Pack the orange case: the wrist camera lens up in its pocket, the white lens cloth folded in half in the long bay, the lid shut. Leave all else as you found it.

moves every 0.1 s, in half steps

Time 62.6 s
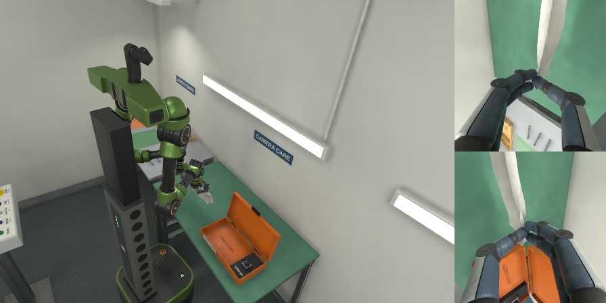C534 R486810593544583535565444551000t500487643i512500644m488499646e443757502 L457810629544583535435556449000t500513643i512502646m488499643e359759605

hold
hold
hold
hold
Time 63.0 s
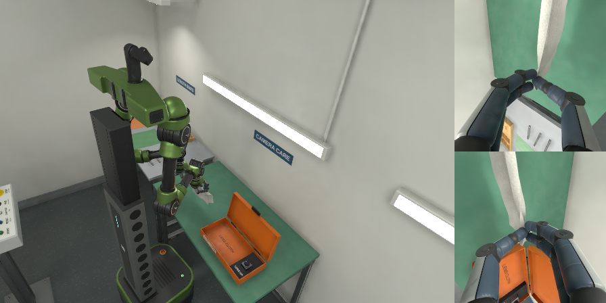C534 R486810593544583535565444551000t500487643i512500644m488499646e443757502 L457810629544583535435556449000t500513643i512502646m488499643e359759605

hold
hold
hold
hold
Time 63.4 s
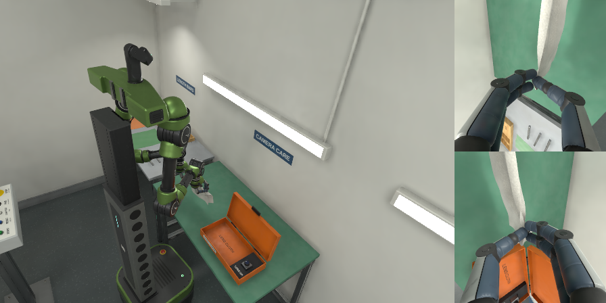C534 R486810593544583535565444551000t500487643i512500644m488499646e443757502 L457810629544583535435556449000t500513643i512502646m488499643e359759605

hold
hold
hold
hold
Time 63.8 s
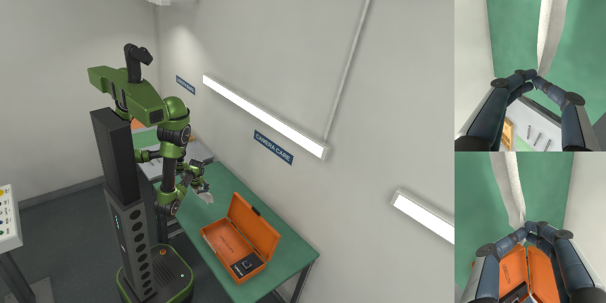C534 R486810593544583535565444551000t500487643i512500644m488499646e443757502 L457810629544583535435556449000t500513643i512502646m488499643e359759605

hold
hold
hold
hold
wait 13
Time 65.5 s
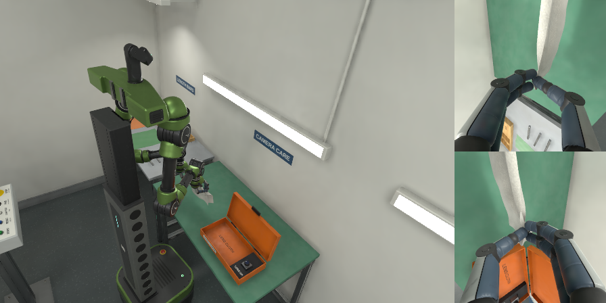C534 R486810593544583535565444551000t500487643i512500644m488499646e443757502 L457810629544583535435556449000t500513643i512502646m488499643e359759605

hold
hold
hold
hold
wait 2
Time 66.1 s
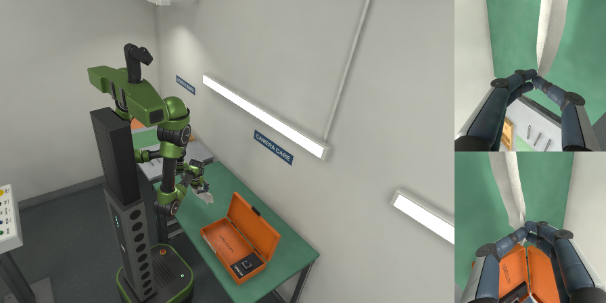C534 R486810593544583535565444551000t500487643i512500644m488499646e443757502 L457810629544583535435556449000t500513643i512502646m488499643e359759605

hold
hold
hold
hold
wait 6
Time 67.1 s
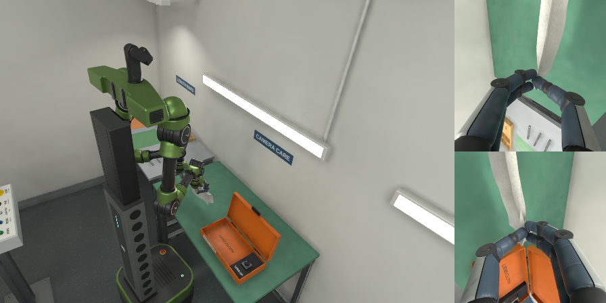C534 R486810593544583535565444551000t500487643i512500644m488499646e443757502 L457810629544583535435556449000t500513643i512502646m488499643e359759605

hold
hold
hold
hold
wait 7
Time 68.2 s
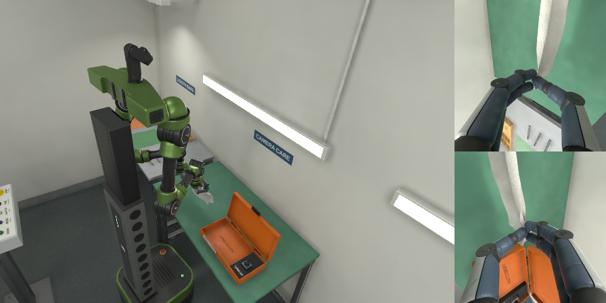C534 R486810593544583535565444551000t500487643i512500644m488499646e443757502 L457810629544583535435556449000t500513643i512502646m488499643e359759605

R497488500 L499486499
R496476499 L497474497
R496468499 L497466497
R497470497 L497470497
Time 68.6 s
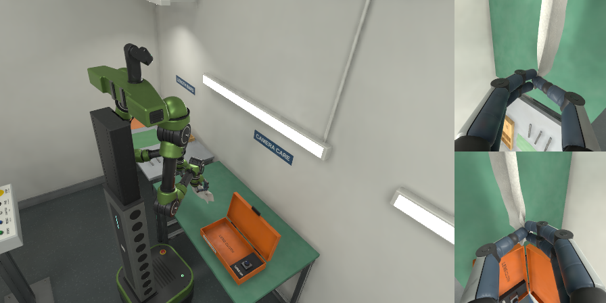C534 R486807593544583535565444551000t500487643i512500644m488499646e443757502 L457806629545583535435556449000t500513643i512502646m488499643e359759605

R499480499 L499480499
hold
R499496499
L499498499
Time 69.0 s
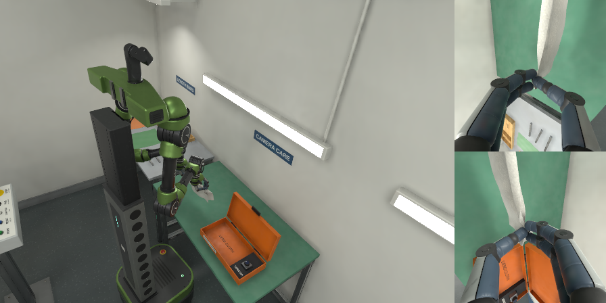C534 R486805592544583535565444551000t500487643i512500644m488499646e443757502 L457805628544583535435556449000t500513643i512502646m488499643e359759605

hold
hold
hold
B499497500
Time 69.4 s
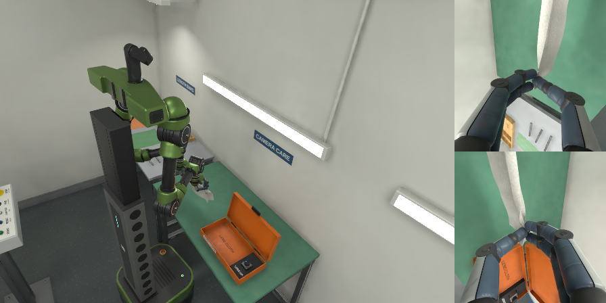C534 R486805592544583535565444551000t500487643i512500644m488499646e443757502 L457805628544583535435556449000t500513643i512502646m488499643e359759605

B497491499
B493481498
B489471497
B486462497
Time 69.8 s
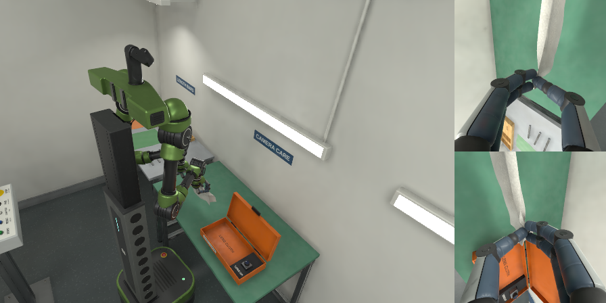C534 R489805584545583534565444551000t500487643i512500644m488499646e446757494 L461805620545583534435556449000t500513643i512502646m488499643e362759598

B483454496
B481447495
B478442495
B477438495
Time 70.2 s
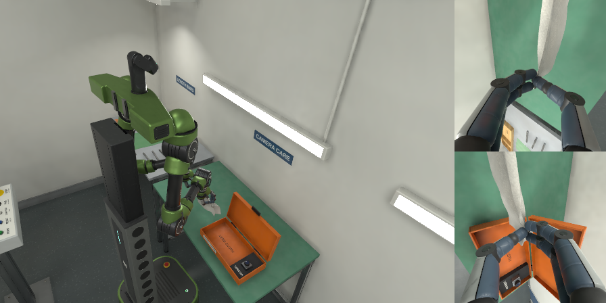C534 R499805560545583534566444550000t500487643i512500644m488499646e454757473 L471805596545583534434556450000t500513643i512502646m488499643e372759578

B476435494
B476433494
B475433494
B476434494
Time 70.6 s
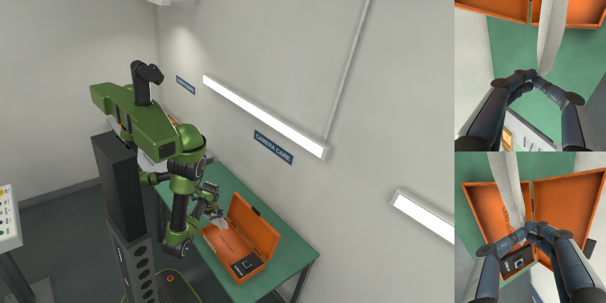C534 R511805531546583533567444549000t500487643i512500644m488499646e464757445 L484805568546583533433556452000t500513643i512502646m488499643e383759551

B477438494
B479442495
B481448495
B483455496
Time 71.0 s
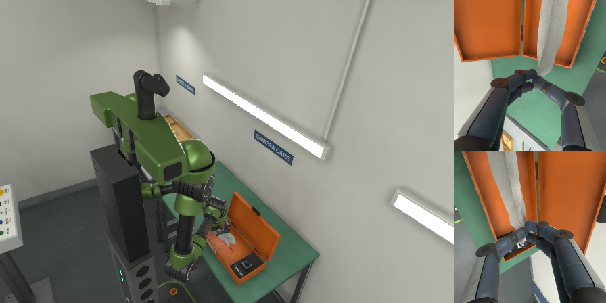C534 R520805505546583532568444547000t500487643i512500644m488499646e472757420 L494804543546583532432556453000t500513643i512502646m488499643e394759527

B486464496
B490472497
B494482498
B497491500
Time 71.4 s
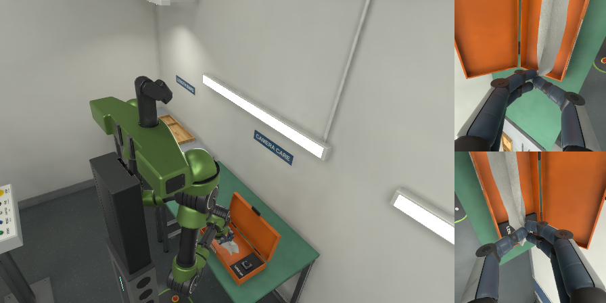C534 R524805494546583532568444547000t500487643i512500644m488499646e476757407 L498804532546583532432556453000t500513643i512502646m488499643e398759515

hold
hold
hold
hold
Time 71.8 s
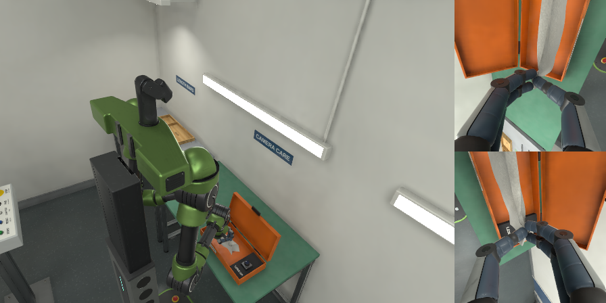C534 R524805495546583532568444547000t500487643i512500644m488499646e476757407 L498805533546583532432556453000t500513643i512502646m488499643e399759515

hold
hold
hold
hold
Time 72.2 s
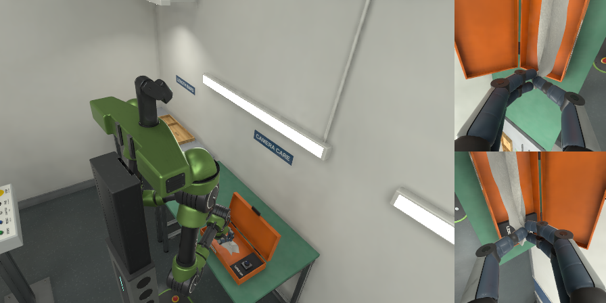C534 R524805494546583532568444547000t500487643i512500644m488499646e476757407 L498805532546583532432556453000t500513643i512502646m488499643e399759515

hold
hold
hold
hold
hold
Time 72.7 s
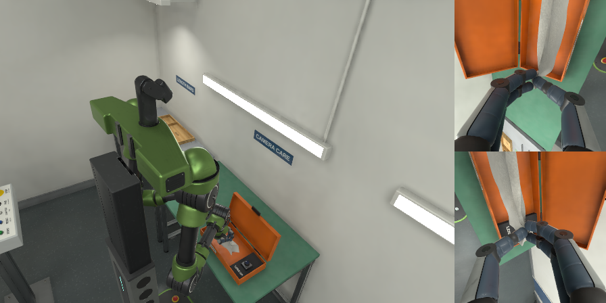C534 R524805495546583532568444547000t500487643i512500644m488499646e476757407 L498805532546583532432556453000t500513643i512502646m488499643e399759515

hold
hold
hold
hold
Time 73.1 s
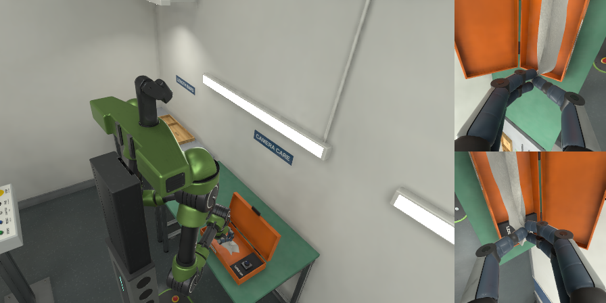C534 R524805495546583532568444547000t500487643i512500644m488499646e476757407 L498805532546583532432556453000t500513643i512502646m488499643e399759515

hold
hold
hold
hold
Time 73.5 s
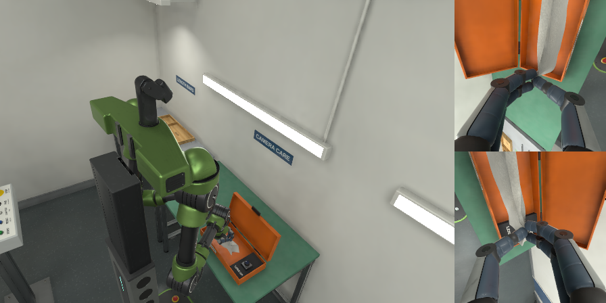C534 R524805495546583532568444547000t500487643i512500644m488499646e476757407 L498805532546583532432556453000t500513643i512502646m488499643e399759515

hold
hold
hold
hold
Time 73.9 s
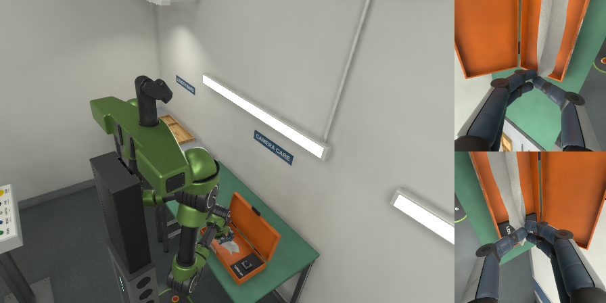C534 R524805495546583532568444547000t500487643i512500644m488499646e476757407 L498805532546583532432556453000t500513643i512502646m488499643e399759515

hold
hold
hold
hold
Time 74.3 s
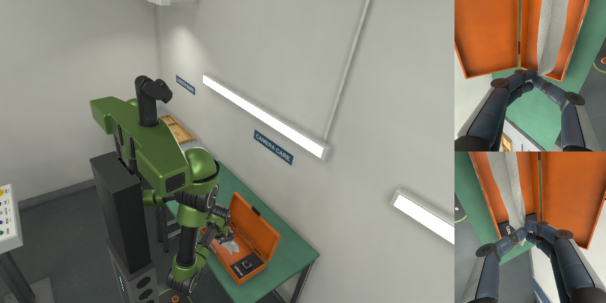C534 R524805495546583532568444547000t500487643i512500644m488499646e476757407 L498805532546583532432556453000t500513643i512502646m488499643e399759515

hold
hold
hold
hold
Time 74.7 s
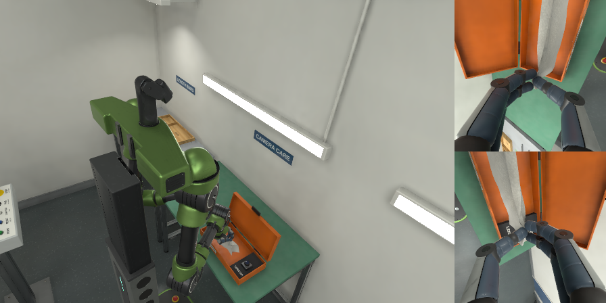C534 R524805495546583532568444547000t500487643i512500644m488499646e476757407 L498805532546583532432556453000t500513643i512502646m488499643e399759515

hold
hold
hold
hold
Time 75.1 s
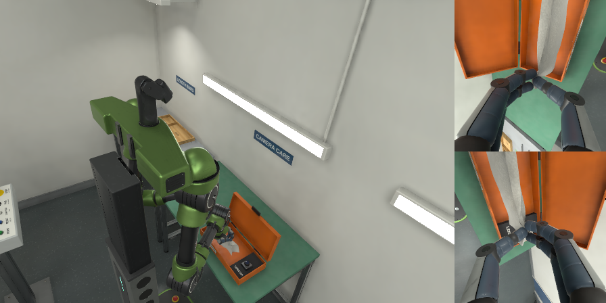C534 R524805495546583532568444547000t500487643i512500644m488499646e476757407 L498805532546583532432556453000t500513643i512502646m488499643e399759515

hold
hold
hold
hold
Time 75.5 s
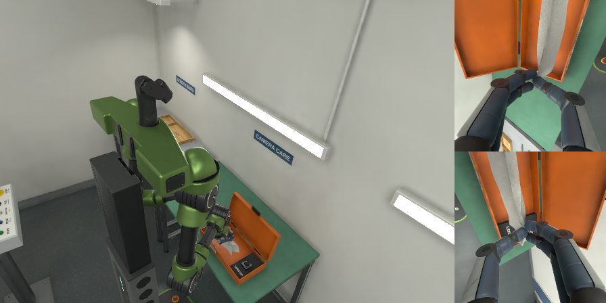C534 R524805495546583532568444547000t500487643i512500644m488499646e476757407 L498805532546583532432556453000t500513643i512502646m488499643e399759515

hold
hold
hold
hold
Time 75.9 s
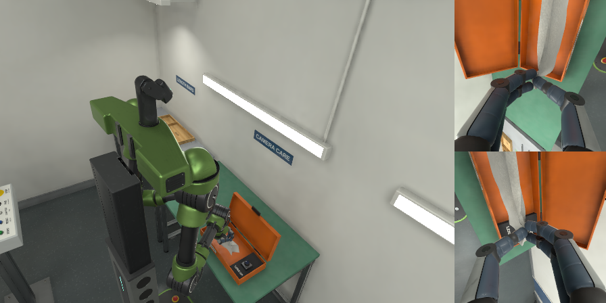C534 R524805495546583532568444547000t500487643i512500644m488499646e476757407 L498805532546583532432556453000t500513643i512502646m488499643e399759515

hold
hold
hold
hold
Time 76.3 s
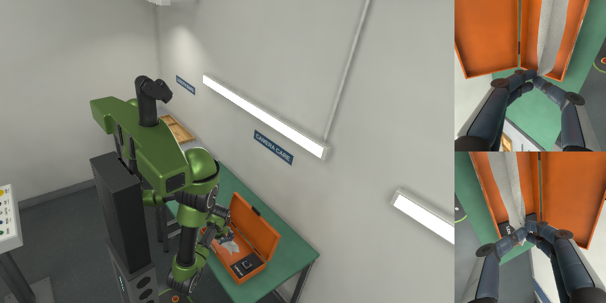C534 R524805495546583532568444547000t500487643i512500644m488499646e476757407 L498805532546583532432556453000t500513643i512502646m488499643e399759515

hold
hold
hold
hold
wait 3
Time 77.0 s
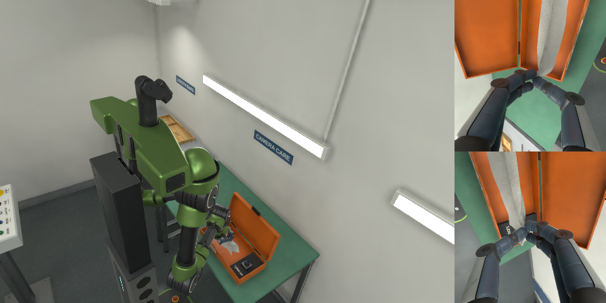C534 R524805495546583532568444547000t500487643i512500644m488499646e476757407 L498805532546583532432556453000t500513643i512502646m488499643e399759515

hold
hold
hold
hold
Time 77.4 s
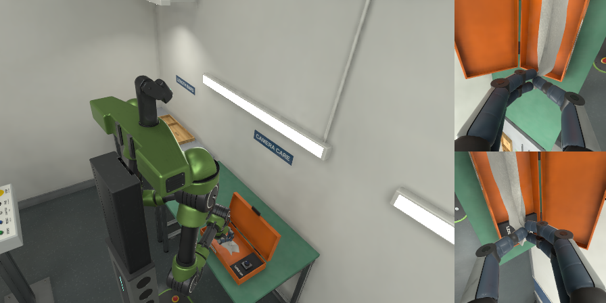C534 R524805495546583532568444547000t500487643i512500644m488499646e476757407 L498805532546583532432556453000t500513643i512502646m488499643e399759515

hold
hold
hold
hold
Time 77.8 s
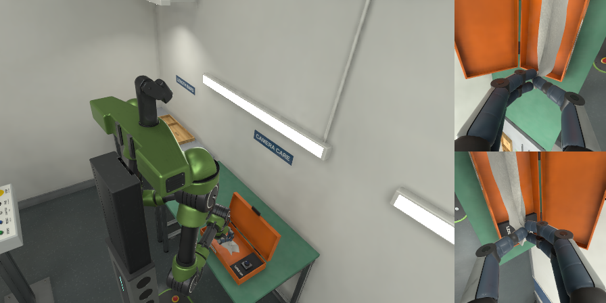C534 R524805495546583532568444547000t500487643i512500644m488499646e476757407 L498805532546583532432556453000t500513643i512502646m488499643e399759515

hold
hold
hold
hold
hold
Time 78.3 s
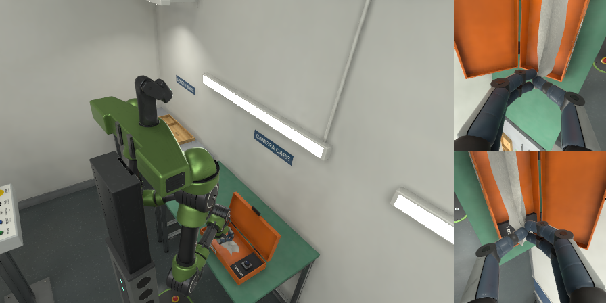C534 R524805495546583532568444547000t500487643i512500644m488499646e476757407 L498805532546583532432556453000t500513643i512502646m488499643e399759515

hold
hold
hold
hold
hold
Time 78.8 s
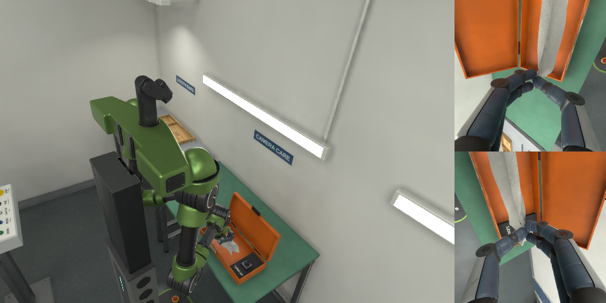C534 R524805495546583532568444547000t500487643i512500644m488499646e476757407 L498805532546583532432556453000t500513643i512502646m488499643e399759515

hold
hold
hold
hold
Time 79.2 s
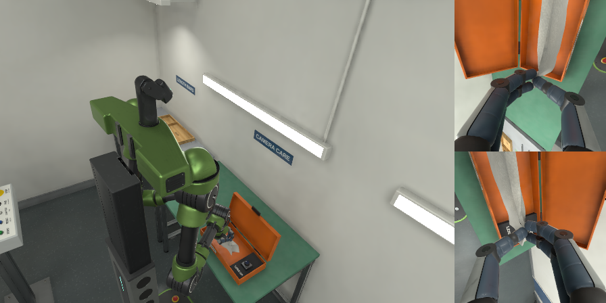C534 R524805495546583532568444547000t500487643i512500644m488499646e476757407 L498805532546583532432556453000t500513643i512502646m488499643e399759515

hold
hold
hold
hold
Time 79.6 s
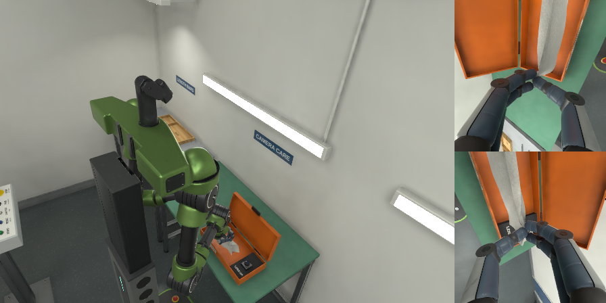C534 R524805495546583532568444547000t500487643i512500644m488499646e476757407 L498805532546583532432556453000t500513643i512502646m488499644e399759515

hold
hold
hold
hold
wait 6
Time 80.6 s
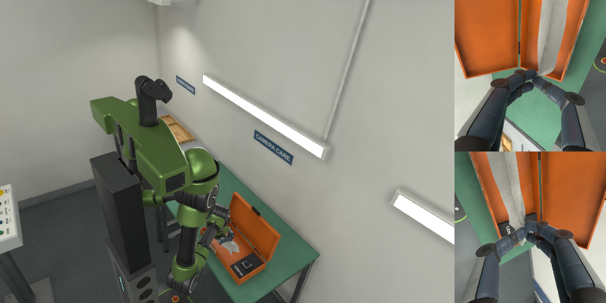C534 R524805495546583532568444547000t500487643i512500644m488499646e476757407 L498805532546583532432556453000t500513643i512502646m488499644e399759515

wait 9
R496522499499500502500 L497510497499500502500
R493546499497500503500 L493520496497500503500
R490568500496498507500 L491530495496498507500
R488574498496498507500 L490536497496498507500
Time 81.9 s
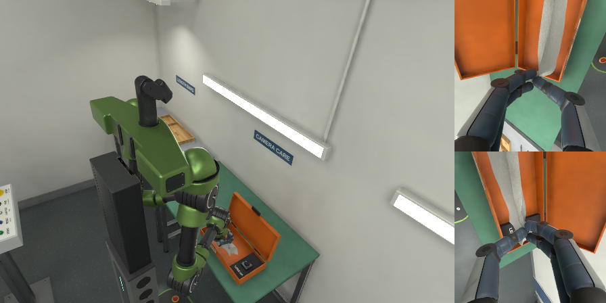C534 R524811495545584531569445548000t500487643i512500644m488499646e477757407 L497807532545584531431555452000t500513643i512502646m488499644e399759515

R490570500494498511500 L493544496494498511500
R494562501494500511500 L496550499491500511500
R499548502493500512500 L497554500491500511500
R502534501494500511500 L500554503492500509500
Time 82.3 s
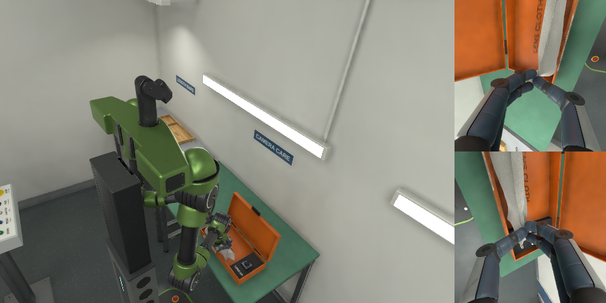C534 R522822495540587528572451550000t500487643i512500644m488499646e477758410 L496816532540588528428548450000t500513643i512502646m488499644e401759515

R503520503494500508500 L502552504495500506500
R504512501495500506500 L503550505496500505500
R505508504 L502548504498500506500
R507510504496500505500 L505546507498500506500
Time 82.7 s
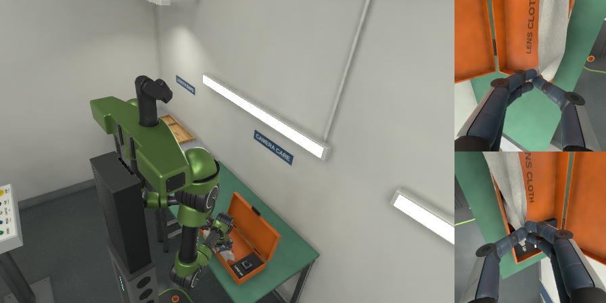C534 R523825495536590525574456552000t500487643i512500644m488499646e478758413 L497825533536590525427544448000t500512643i512502646m488499644e404760515

R517518511496500505500 L515544513496500505500
R530526520495500506500 L526542519495500506500
R539534528495500509500 L535540524494500508500
R544538531495500509500 L539538528495500509500
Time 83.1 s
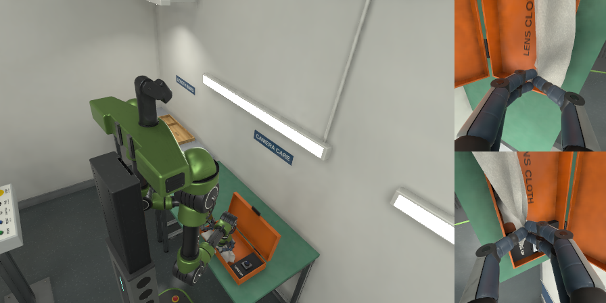C534 R527829498533592523575460553000t500487643i512500644m488499646e481760420 L500832535533592523425540447000t500512643i512502646m488499644e412760515

R547540531495500509500 L541538529495500509500
R547540531494500508500 L539536528495500509500
R544540529495500506500 L538534526495500506500
R541540529495500506500 L536534525495500506500
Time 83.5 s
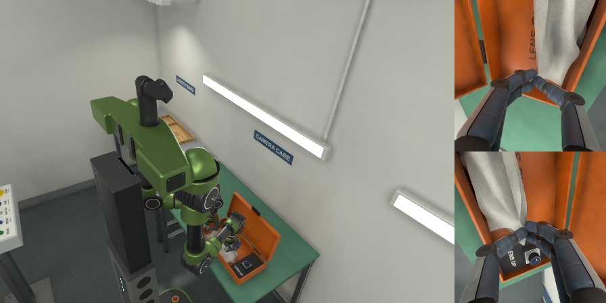C534 R535837504528594520577466554000t500487643i512500644m488499646e487761431 L507839540528594520423534446000t500512643i512502646m488499644e423760518

R539538528496500505500 L536534525496500505500
R539538528 L538532526
R538538526497500503500 L538532526497500503500
R536538525 L536530525
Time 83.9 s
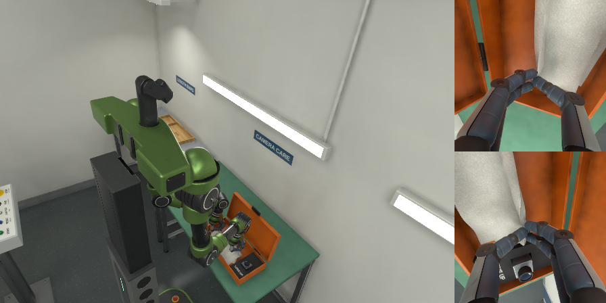C534 R542844508526595518578469555000t500487643i512500644m488499646e494760441 L514845545526595518422532445000t500512643i512502646m488499644e434759521

R535536524497500503500 L535530524497500503500
R530532520 L530526520
R520520514 L520516514
hold
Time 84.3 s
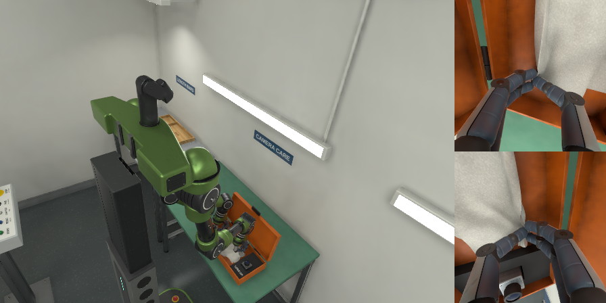C534 R547849512524596517578470555000t500487643i512500644m488499646e500758448 L519850549524595517422530445000t500512643i512502646m488499644e444756525

hold
L498498499
hold
hold
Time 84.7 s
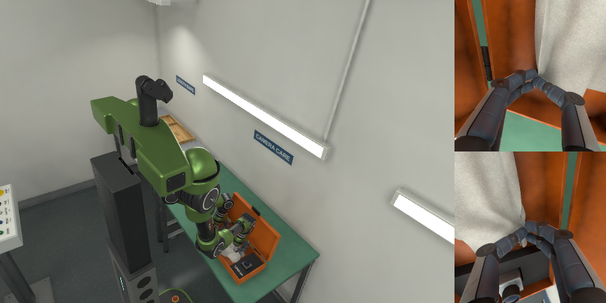C534 R548850512524595517578470555000t500487643i512500644m488499646e500758449 L519850549524595517422530445000t500512643i512502646m488499644e444756525

hold
Lt500499500i500503498m500498501
Lt500504501i500491500m500490502
Lt500509502i500482500m500482503
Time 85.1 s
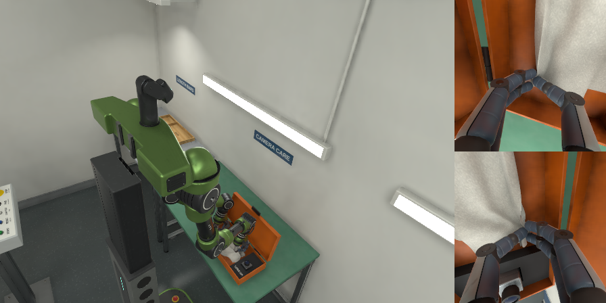C534 R548850513524595517578470555000t500487643i512500644m488499646e500758449 L520850549524595517422530445000t500513643i512500646m488496644e444756525

Lt500510502i500482500m500482502
Lt500507502i500483501
Li500490501
hold
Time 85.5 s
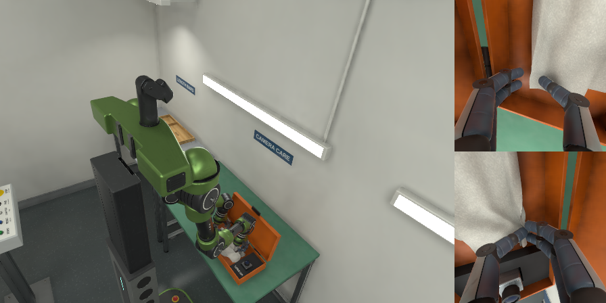C534 R548850512524595517578470555000t500487643i512500644m488499646e500758449 L520850549524595517422530445026t500523645i512480646m488479646e444756525

hold
L497488500501500498500
L496472499503500497500
L485460496
